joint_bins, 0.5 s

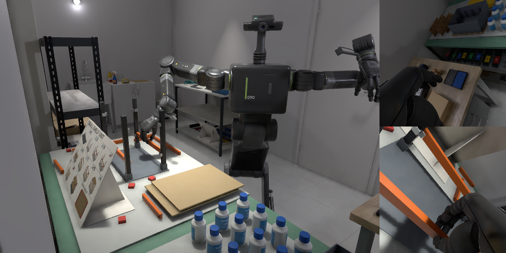R joints 70 127 -111 135 24 -60 83, 112 -572 116, -22 -17 -96, 63 -78 -1, 6, tips 14 34 124, 23 54 125, 6 54 125, -9 40 61, -19 36 57. L joints 92 95 -51 131 95 -91 37, 297 370 407, 0 0 -100, -100 0 0, 96, tips 15 12 123, 21 -106 124, 4 -106 125, -13 -107 122, -28 -104 102. Torso joints 387. Base. Camera 1367 -233 598, -95 -9 -30, -9 100 0

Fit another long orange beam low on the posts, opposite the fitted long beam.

128 127 126 127 126 128 130 0 127 117 132 129 134 130 128 134 131 128 128 128 128 128 128 128 128 128 128 128 128 128 255 128 128 128 128 128 128 128 128 128 128 128 128 128 128 128 128 128 128 128
